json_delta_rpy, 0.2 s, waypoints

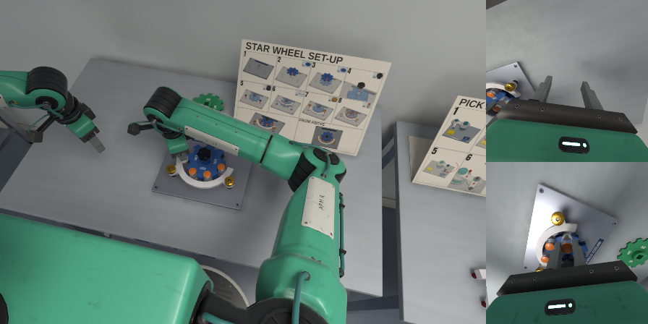R 490 60 99, 0 -1 -100, 85 53 0, 21. L 447 297 147, 0 0 -100, 46 89 0, 60. Base. Camera 116 -201 825, 46 10 -88, 22 -98 1

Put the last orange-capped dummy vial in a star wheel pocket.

{"right": {"position": {"x": 0.2, "y": -0.9, "z": -4.3}, "rotation": {"roll": 0.1, "pitch": -0.1, "yaw": 0.0}, "grip": 0.01}, "left": {"position": {"x": -0.1, "y": 0.0, "z": 0.0}}, "base": {"forward": 0.1, "left": 0.0, "turn_left": 0.0}}
